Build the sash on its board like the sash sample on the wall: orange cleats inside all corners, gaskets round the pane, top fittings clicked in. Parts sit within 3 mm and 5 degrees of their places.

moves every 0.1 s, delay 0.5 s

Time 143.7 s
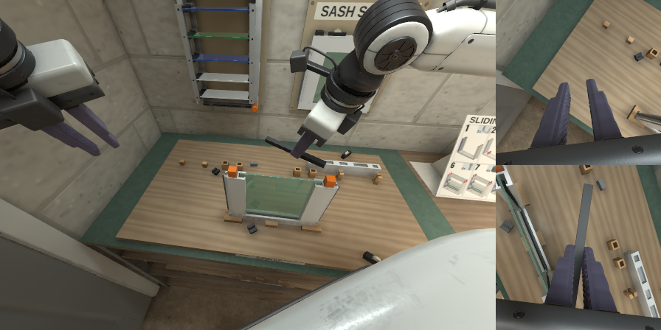C546 R528572331485594532554481582011e612516297 L430553315485590541583489555023e386494236 E479546

hold
R500500500500500500500
hold
hold
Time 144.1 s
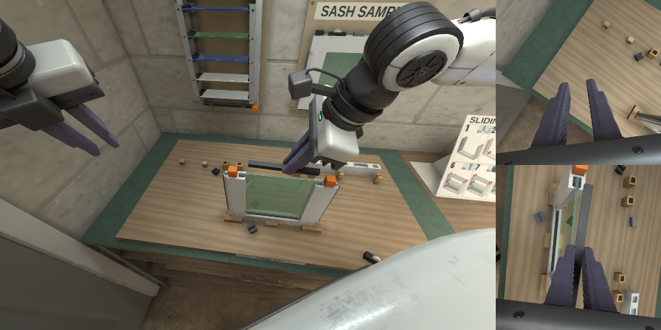C546 R520574319474593526515477596011e613518297 L430553315484590541583489555023e386494236 E479546

R500503500
R501505500499501500500
R501506500
R500505501
R500504502
R500502503
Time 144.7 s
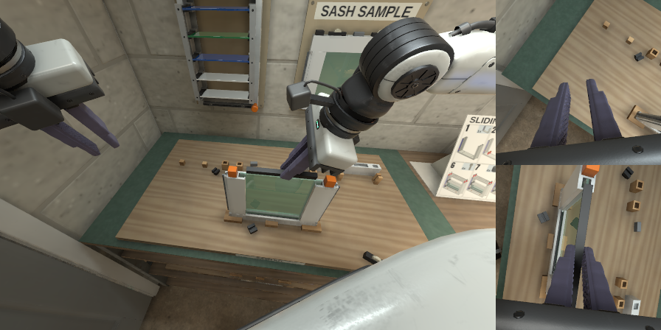C546 R520576318473593525512478597011e613517296 L430553315484590541583489555023e386494236 E479546

hold
R500500501
R500501501497500500500
R500503501493500501500
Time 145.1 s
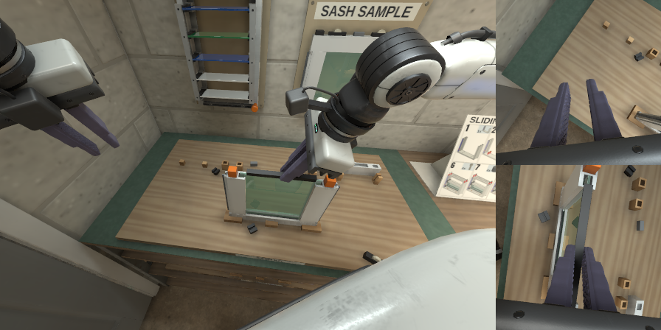C546 R520578318473593524513478597011e613518297 L430553315484590541583489555023e386494236 E479546

R500504500489500502500
R500504499487500502500
R500503499489500501500
R500502500494500501510
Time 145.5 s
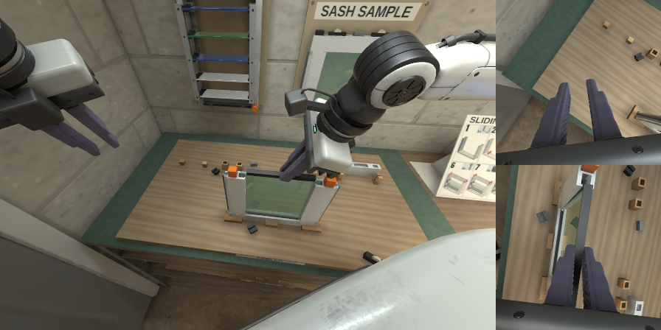C546 R520579319473593524513478597011e613518297 L430553315484590541583489555023e386494236 E479546

R500501500497500500509
R500501500499500500500
R500500500
hold
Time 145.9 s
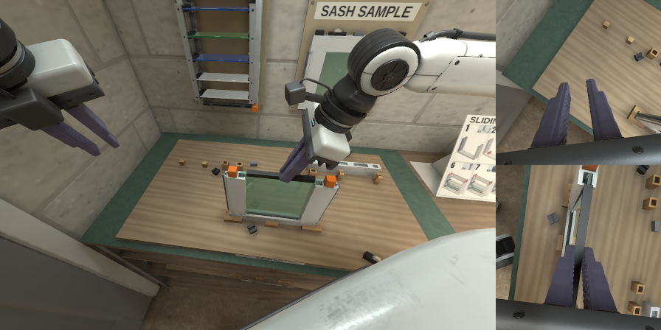C546 R520581319471595510513494599011e613520297 L430553315484590541583489555023e386494236 E479546

hold
hold
hold
R505489503500500499500
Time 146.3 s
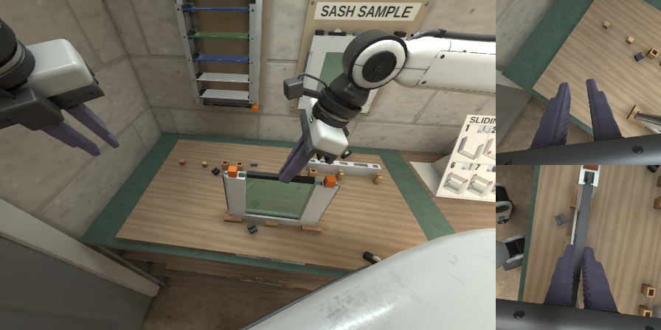C546 R520581319471596504513500599021e612520298 L430553315484590541583489555023e386494236 E479546

R513479509500500498515
R526484520500500497500
R538495528499500496500
R544510532499500495500
R544523533500500495500e509509490
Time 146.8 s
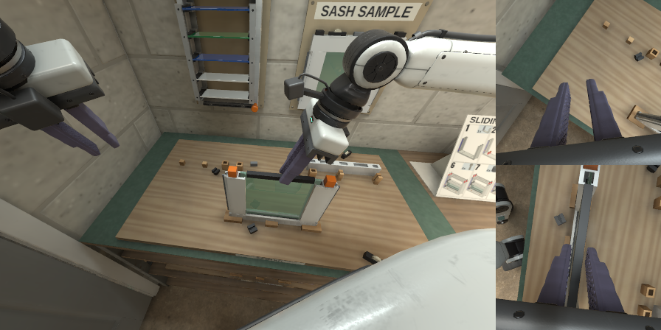C546 R520581319471596504513500599020e613520298 L430553315485590541583489555023e386494236 E479546

R543530532500500494500e508510492
R543530532500500494500e505509495
R544531532500500494500
R543530533500500494500
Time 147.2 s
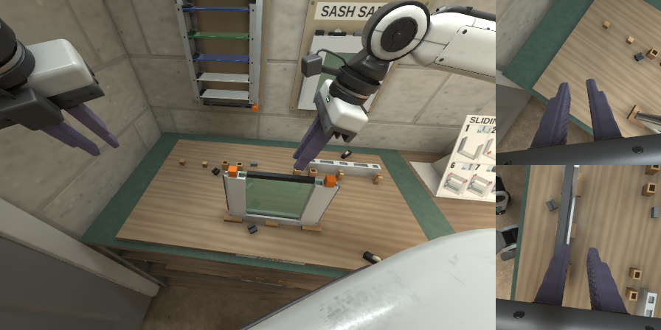C546 R531575327475597503513500599034e616522295 L430553315485590541583489555023e386494236 E479546

R543531532500501494500
R543531532500501495500
R543530532500500495500
R543530533501500494500
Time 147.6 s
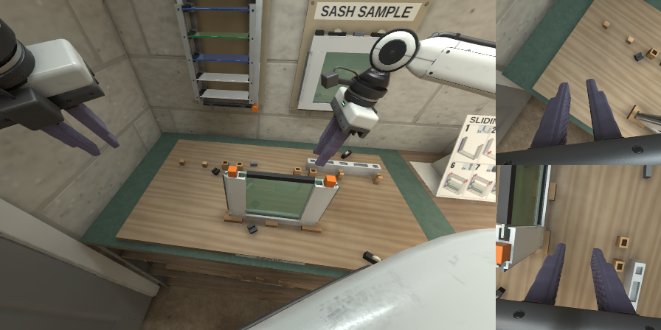C546 R550586341482598502513501599035e619526291 L430553315485590541583489555023e386494236 E479546

R543530533501500494500e487498516
R541529531500500494500e484499518
R533523525501500495500
R522517517501500497500
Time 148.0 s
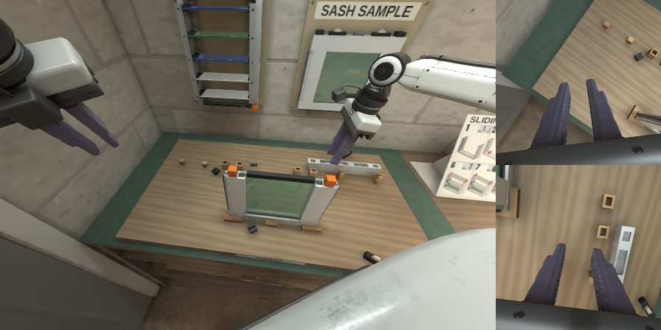C546 R570600355489599500513501599035e618529292 L430552315485590541583489555023e386494236 E479546

R510508510
R503502504
R500500501
hold
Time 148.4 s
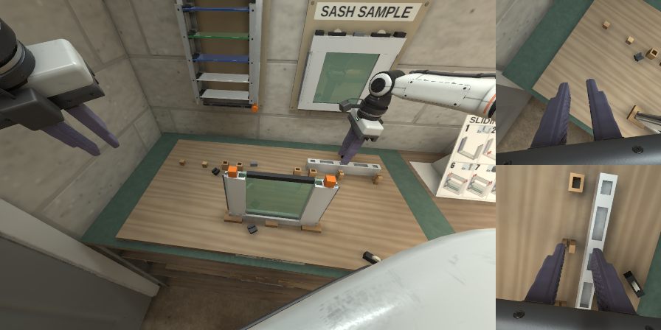C546 R589613369497600499513501599035e613529299 L430553315484590541583489555023e386494236 E479546

R499502500
R499510500
R500520500
R500524500
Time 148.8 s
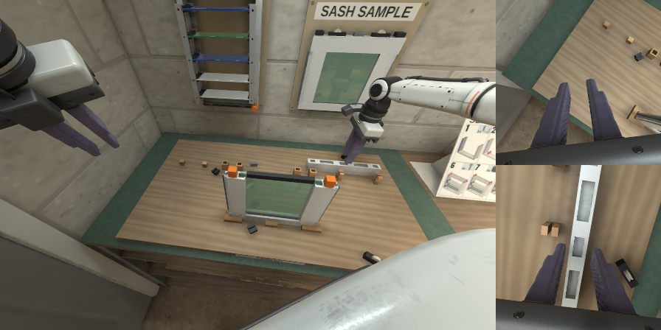C546 R595617374500600500513500599035e610531303 L430553315484590541583489555023e386494236 E479546

R500523500
R500519500
R500514500
R499507500
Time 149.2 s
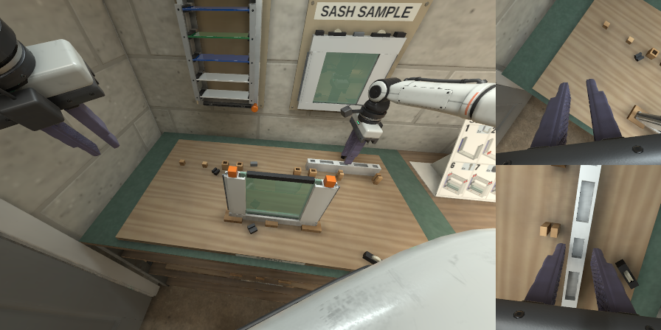C546 R595619374500600500513500599035e610531303 L430553315485590541583489555023e386494236 E479546

R499502500
hold
R500500500500500500465
hold
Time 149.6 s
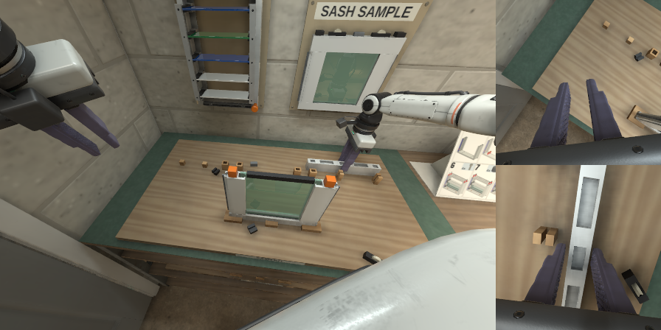C546 R595629373500600500513500599035e608535305 L430553315484590541583489555023e386494236 E479546

hold
hold
hold
hold
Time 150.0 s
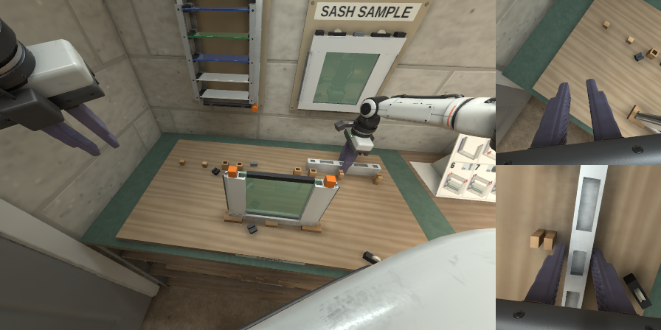C546 R594631374500600500513500599035e608536305 L430553315484590541583489555023e386494236 E479546

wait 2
R500488499
R497475498e505489495
R488465492e508485493
R479461485
R470464479
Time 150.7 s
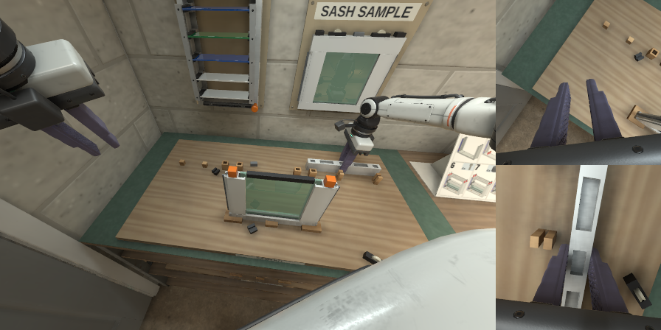C546 R595631374500600500513500599025e607536305 L430553315484590541583489555023e386494236 E479546

R464469474499500500500
R462471473
R461471472
R461471472
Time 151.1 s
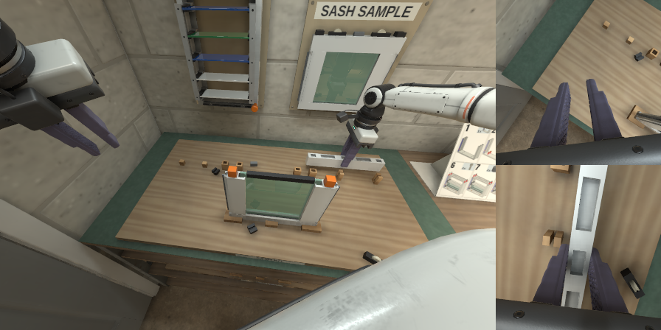C546 R591620371500600500513500599025e610531302 L430553315484590540583489555023e386494236 E479546

R461471472e498488500
R461471473
R461471473
R461471472
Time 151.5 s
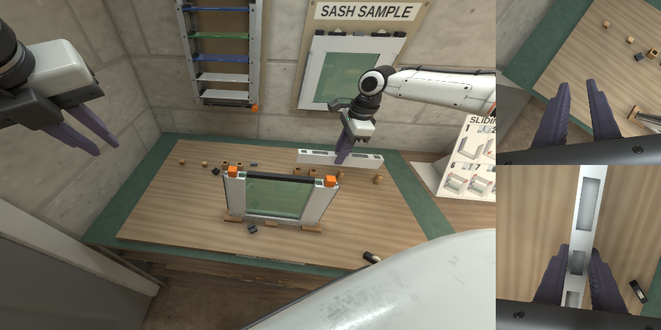C546 R575606360501600501513499599025e615528297 L430553315484590540583489555023e386494236 E479546

R461471472
R461471473
R461471473e481478511
R461471473e478476511
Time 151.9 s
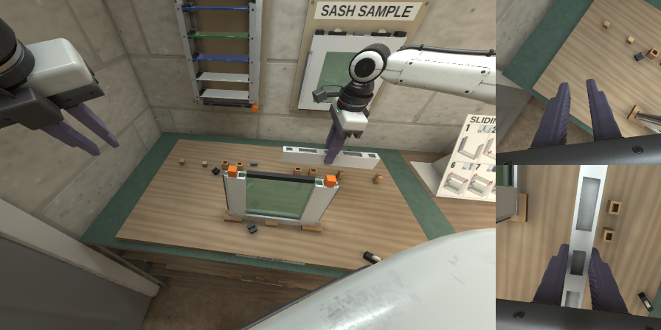C546 R558593348501600501513499599025e614524297 L430553315484590540583489555023e386494236 E479546

R461473472e476477511
R460480471e474479511
R462487473e473481510
R472497481
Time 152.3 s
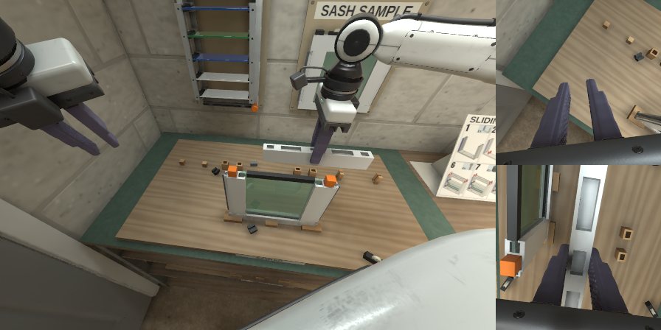C546 R541580336501600500513500599025e609518301 L430553315484590540583490555023e386494236 E479546

R484504489
R493504495
R498501499
hold
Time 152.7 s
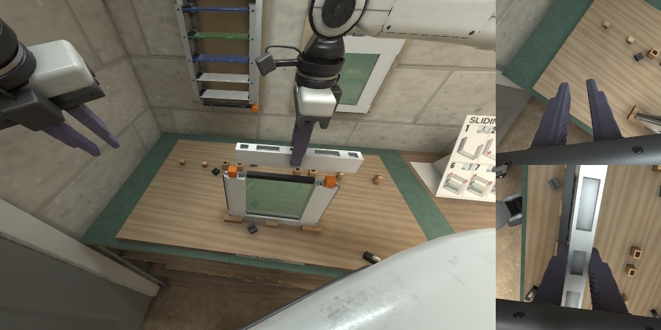C546 R524570323501600500513500599025e598508306 L430553315484590541583489555023e386494236 E479546

hold
R501501501
R501503501500501500500
R500504501
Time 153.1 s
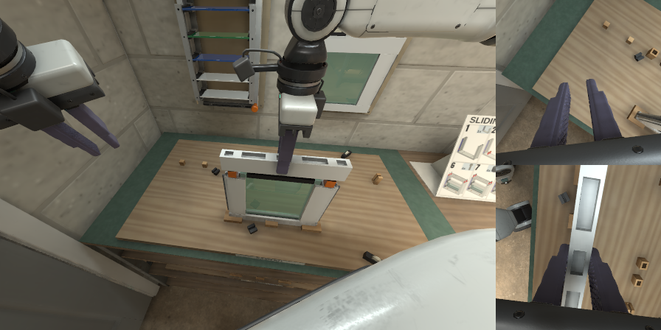C546 R517571319500600500513500599025e591505308 L430553315484590540583489555023e386494236 E479546

R500505501
R500505501
R500505501
R500505501
R500505500
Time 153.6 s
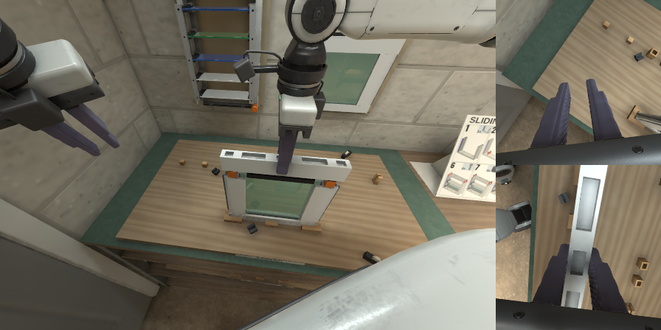C546 R518572319500600500514500599025e592505309 L430553315484590541583489555023e386494236 E479546

R500505500
R500505500
R500505499
R500504499
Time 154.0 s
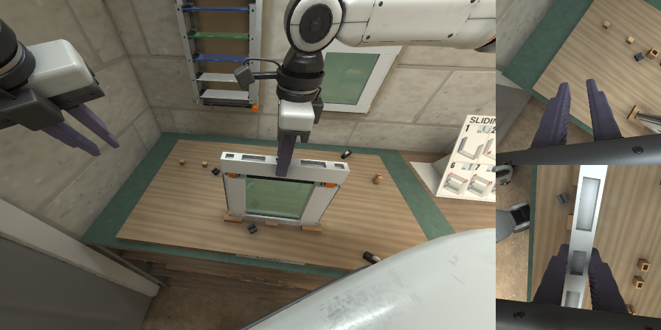C546 R518574320500600500514500599025e592506309 L430553315484590541583489555023e386494236 E479546

R500504499500500501510
R500502500500500500509
R500500500
R500500500500500500500
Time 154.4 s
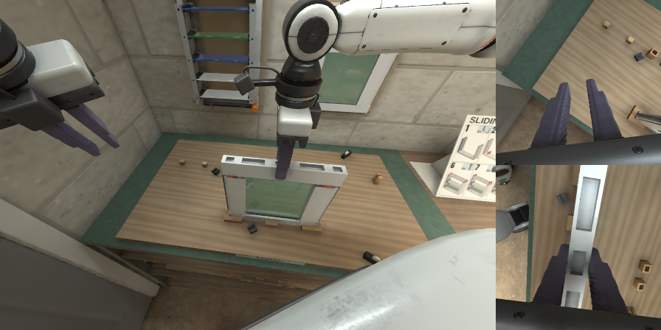C546 R518577320500600500514500599025e592507310 L430553315484590541583489555023e386494236 E479546

hold
hold
hold
hold
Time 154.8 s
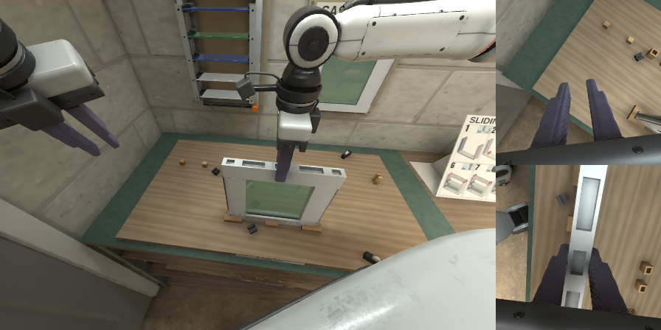C546 R518579320500600500514500599025e592508310 L430553315484590541583489555023e386494236 E479546

R500486501
R499472505500500501500e499489495
R496467515500499502500e498487495
R494471526500498503504
R492492536500497505500
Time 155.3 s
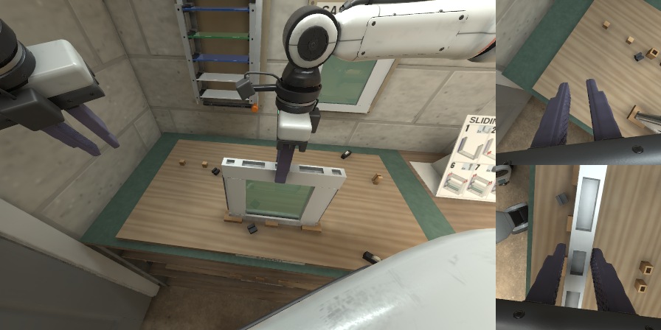C546 R518579320500600500514500599034e592508310 L430553315484590541583489555023e386494236 E479546

R491516542500497506500
R491534542501497506500
R491542539501497505500e494519511
R492545537501498505500e492520511
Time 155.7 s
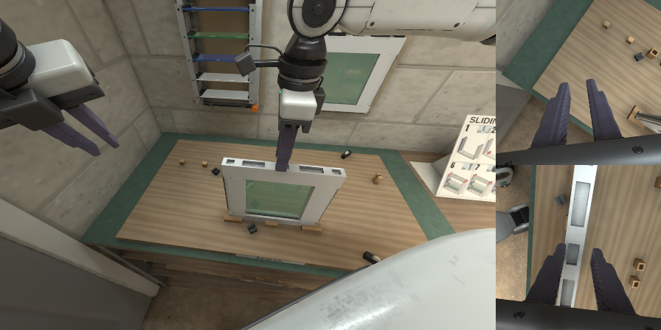C546 R517569323498600500514500599034e592504308 L430553315484590541583489555023e386494236 E479546

R492545537501498505500e491522511
R492546538501497506500e489523511
R491546538502497506500
R491546537502498505500
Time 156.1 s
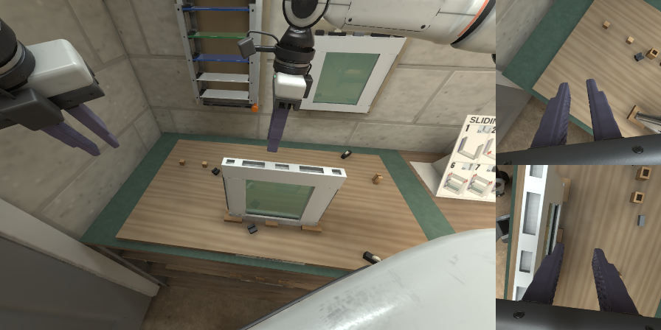C546 R513573340490600499509502600038e589509312 L430553315484590541583489555023e386494236 E479546

R491545537502498505500
R492545537502498506500
R492544536502498505500
R494535528501498504500e475524506
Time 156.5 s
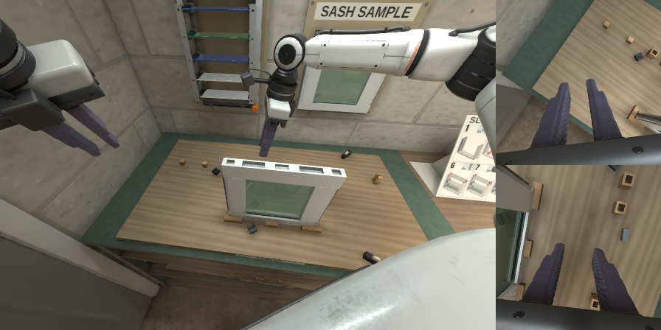C546 R510592356483598498505502600038e584519317 L430553315484590541583489555023e386494236 E479546

R495524519501499503500
R498512510
R499504503
hold
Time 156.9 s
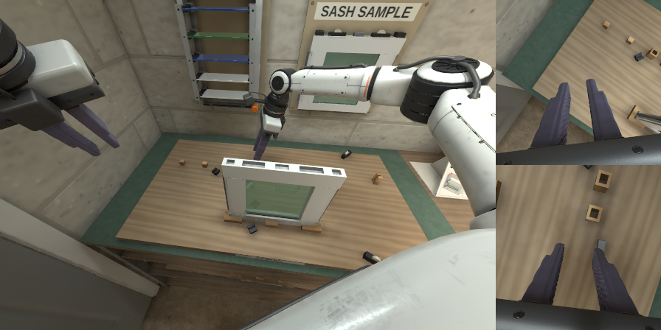C546 R506612372475597499501501600038e576532322 L430553315484590541583489555023e386494236 E479546

hold
R500511501500498500500
R500521501500497501500
R500522500
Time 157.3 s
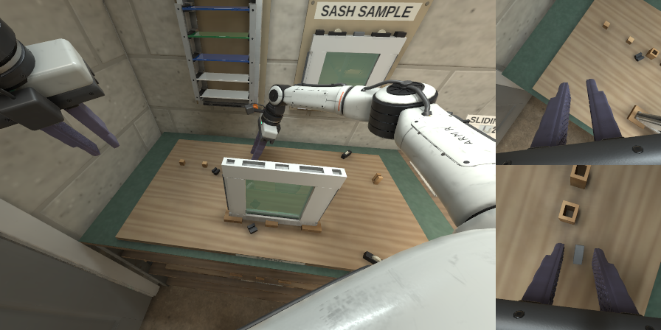C546 R504623381471596499499501600038e567540324 L430553315484590541583489555023e386494236 E479546

R500515500
R500508500
hold
hold
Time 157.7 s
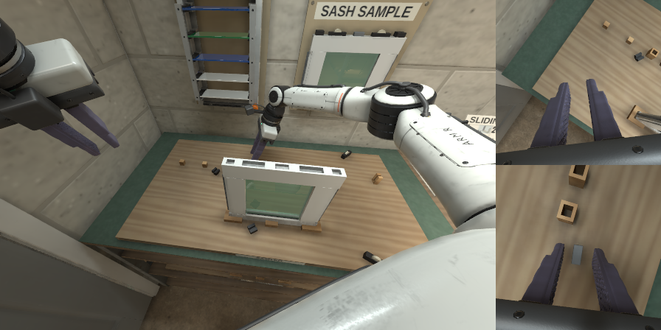C546 R504625382471596499498500600038e566541324 L430553315484590541583489555023e386494236 E479546

R500500500500500499462
hold
hold
hold
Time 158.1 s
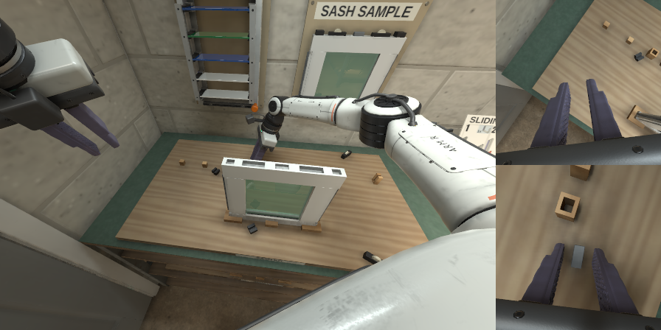C546 R504632382470595499496500600038e565545323 L430553315484590541583489555023e386494236 E479546

hold
hold
hold
hold
